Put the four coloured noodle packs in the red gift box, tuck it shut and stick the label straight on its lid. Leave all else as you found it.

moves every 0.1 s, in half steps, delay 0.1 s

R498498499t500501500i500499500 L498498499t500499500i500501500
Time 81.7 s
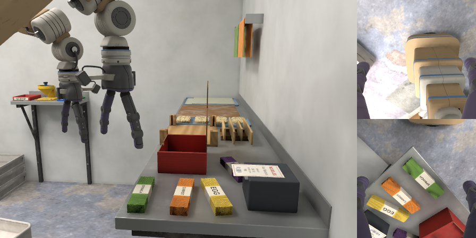C512 R470539406500600500435500576126t500426646i500574647e471459351 L425552460500600500565500424126t500575646i500426647e374468476

R498502487503490500500t500512500i500488500 L494496498497492500500t500488500i500512500
R497510470506474500500 L489492498491478498500
R498518453508458499500t500511499i500489499 L484486497487466497500t500489500i500511500
R499524443508446499500t500507499i500490499 L481484497484456494500t500493500i500510500
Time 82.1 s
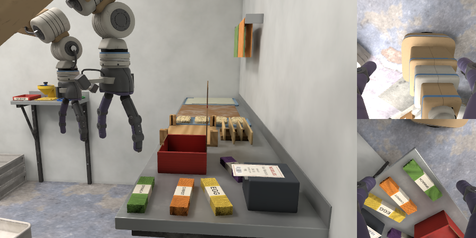C512 R470541401500600503423498564107t500438646i500561647e475459344 L424551460502600495575495434108t500563646i500438647e371469480

R499528438511440499500t500506500i500489500 L479484497481452494500t500494500i500511500
R499528438511440499500t500505500i500488500 L479484497481450494500t500495500i500511500
R499526438510442498500t500506500i500488500e525518429 L480482496481450497500t500494500i500511500
R499526438508442499500t500507500i500488500e521522428 L480482496480450496500t500493500i500511500
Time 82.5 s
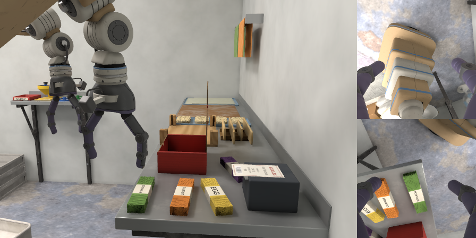C512 R470548388498599511403495525086t500445646i500548647e482463328 L420548459510598484593485466088t500555646i500450647e361472488

R499526438510442501500t500508500i500488500e521532428 L479484497481450494500t500493500i500511500
R499528438511440499500t500508500i500489500e519538424 L477486499481450494500t500492500i500511500
R499528438511438499500t500508500i500495500e514538427 L477484496480450496500t500492500i500505500
R499528438510438498500t500508500i500496500 L478484494480450496500t500492500i500505500
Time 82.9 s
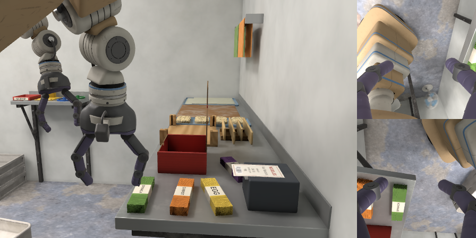C512 R470554376492598517402495482064t500455646i500536647e486470311 L416545459521595476598479504067t500546647i500462647e349477495

R500528436510440498500t500508500 L480482496480450496500t500492500i500504500
R500526439510442498500t500501500i500497500 L479484497483452495500t500495500
R499524446508448499500t500508499i500486497 L480486496483458495500t500493499i500513498
R499520456506456500500t500504500i500499500 L483488495486464495500t500496500i500501500
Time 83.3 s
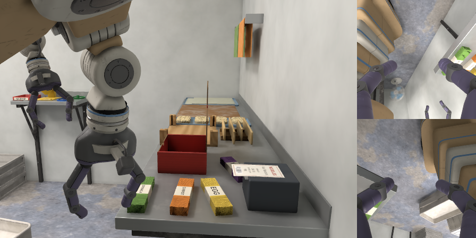C512 R470560363485597520418499443054t500461646i500532646e486481296 L412542458534590473589478540054t500538646i500467647e338481499

R498512472504470498500t500509499i500490498e501532477 L489492498491478498500t500491498i500511497
Rt500501500i500507501e502518494 Lt500499500i500495500
L498498499499498502500
Rt500498501i500507501
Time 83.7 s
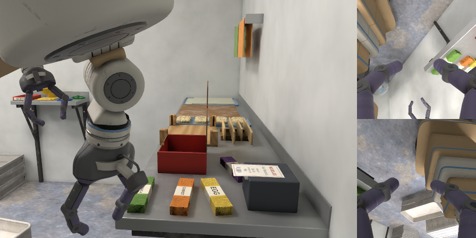C512 R470562359482596520426500432047t500467645i500531646e487486292 L411541457537589473584479550047t500533646i500470646e335482499

R498496499
hold
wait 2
R497496500 L497496500
hold
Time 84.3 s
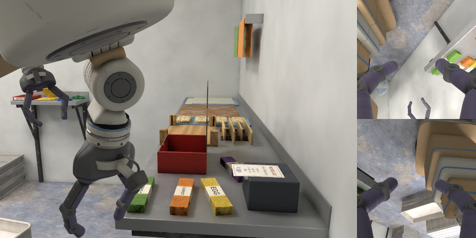C512 R470562359483597519426500433051t500466646i500534646e486486292 L411541457537589473584480550051t500534646i500467646e335482499

L497496497
R498496499
hold
hold
B503504496
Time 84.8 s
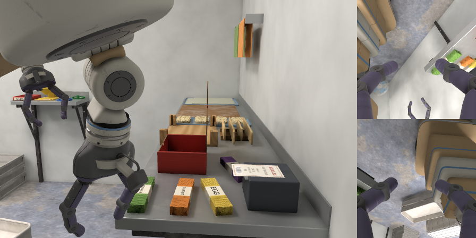C512 R470561359483597519426500433051t500466646i500534646e486486292 L411541457537589473584480550051t500534646i500467646e335482499

B507509490
B512516483
B517522477
B522528471
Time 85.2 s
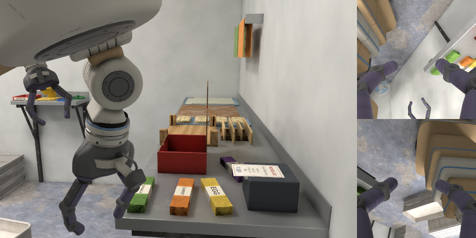C512 R469562362483596520424500435051t500466646i500534646e482485295 L414540461536589472586480547051t500534646i500467646e341482508

B526533465
B530537460
B535542455
B538545451
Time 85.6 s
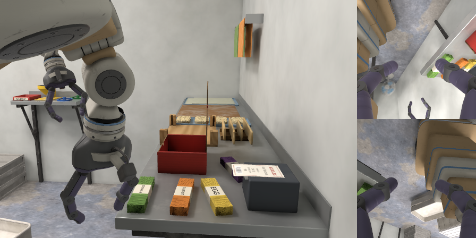C512 R468561370486597522417500444051t500466646i500534646e473486303 L423541475533589468591480537051t500534646i500467646e357482531

B541549446
B543552443
B546555440
B546555441
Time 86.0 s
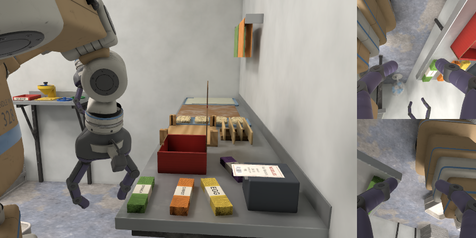C512 R467561382489597524409500458051t500466646i500534646e460486315 L440541494528589463595480522051t500534646i500467646e384482560

B547556439
B547556439
B547556439
L499498502 B545553442
